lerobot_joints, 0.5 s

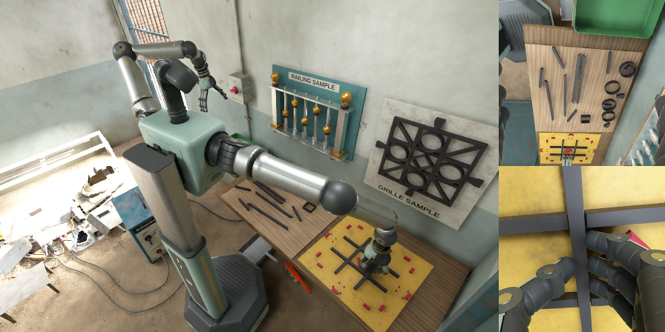R joints 59 89 -107 71 -42 13 2, 276 -722 28, 2 -1 -100, 24 97 0, 7, tips 0 -14 144, 23 11 146, 0 11 146, -23 11 146. L joints -17 135 39 119 -63 45 -34, 444 244 488, 5 -17 -98, 98 -17 8, 126, tips 0 76 145, 23 -74 147, 0 -74 147, -23 -74 147. Torso joints 840. Base. Camera -403 -732 1058, 57 53 -63, 61 -78 -10
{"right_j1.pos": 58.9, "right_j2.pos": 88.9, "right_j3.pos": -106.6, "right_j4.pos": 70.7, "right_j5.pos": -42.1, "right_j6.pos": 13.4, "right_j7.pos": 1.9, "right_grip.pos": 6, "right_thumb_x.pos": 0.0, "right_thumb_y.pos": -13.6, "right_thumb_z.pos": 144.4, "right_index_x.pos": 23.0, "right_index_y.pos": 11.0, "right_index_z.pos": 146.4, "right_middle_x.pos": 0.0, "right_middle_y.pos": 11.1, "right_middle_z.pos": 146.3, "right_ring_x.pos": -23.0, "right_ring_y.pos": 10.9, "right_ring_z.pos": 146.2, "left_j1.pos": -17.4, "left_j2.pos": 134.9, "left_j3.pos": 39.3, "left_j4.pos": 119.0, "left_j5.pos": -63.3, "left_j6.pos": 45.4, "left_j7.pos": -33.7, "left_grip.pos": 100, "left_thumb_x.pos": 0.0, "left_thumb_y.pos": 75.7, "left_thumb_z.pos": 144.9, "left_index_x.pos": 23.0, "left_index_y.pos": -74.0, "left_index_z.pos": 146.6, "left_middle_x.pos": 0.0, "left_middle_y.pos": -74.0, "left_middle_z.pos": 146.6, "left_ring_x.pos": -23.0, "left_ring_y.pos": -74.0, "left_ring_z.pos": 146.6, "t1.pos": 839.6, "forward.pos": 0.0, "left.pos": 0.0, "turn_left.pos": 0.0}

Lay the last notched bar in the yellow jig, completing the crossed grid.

{"right_j1.pos": 58.2, "right_j2.pos": 88.4, "right_j3.pos": -107.0, "right_j4.pos": 70.2, "right_j5.pos": -41.0, "right_j6.pos": 13.7, "right_j7.pos": 2.3, "right_grip.pos": 0, "right_thumb_x.pos": 0.0, "right_thumb_y.pos": -1.5, "right_thumb_z.pos": 139.3, "right_index_x.pos": 23.0, "right_index_y.pos": 4.2, "right_index_z.pos": 143.8, "right_middle_x.pos": 0.0, "right_middle_y.pos": 4.4, "right_middle_z.pos": 143.6, "right_ring_x.pos": -23.0, "right_ring_y.pos": 3.1, "right_ring_z.pos": 142.7, "left_j1.pos": -17.4, "left_j2.pos": 134.9, "left_j3.pos": 39.3, "left_j4.pos": 119.0, "left_j5.pos": -63.3, "left_j6.pos": 45.4, "left_j7.pos": -33.7, "left_grip.pos": 100, "left_thumb_x.pos": 0.0, "left_thumb_y.pos": 75.7, "left_thumb_z.pos": 144.9, "left_index_x.pos": 23.0, "left_index_y.pos": -74.0, "left_index_z.pos": 146.6, "left_middle_x.pos": 0.0, "left_middle_y.pos": -74.0, "left_middle_z.pos": 146.6, "left_ring_x.pos": -23.0, "left_ring_y.pos": -74.0, "left_ring_z.pos": 146.6, "t1.pos": 839.7, "forward.pos": 0.0, "left.pos": 0.1, "turn_left.pos": 0.0}
